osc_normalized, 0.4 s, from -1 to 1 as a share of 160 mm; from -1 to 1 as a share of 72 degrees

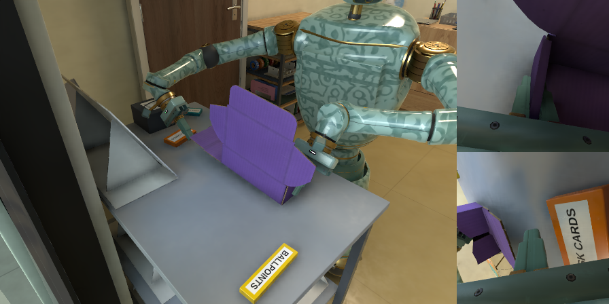R 605 -278 33, 2 76 -65, -1 -65 -76, 0. L 603 112 26, 56 -13 -81, -2 -99 15, 9. Base. Camera 1159 381 534, -62 -55 -55, -66 75 0

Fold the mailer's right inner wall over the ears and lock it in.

[0.005, 0.068, -0.002, 0.003, 0.000, 0.001, 1.00, 0.000, 0.000, 0.000, 0.000, 0.000, 0.000, 1.00, 0.000, 0.000, 0.000]
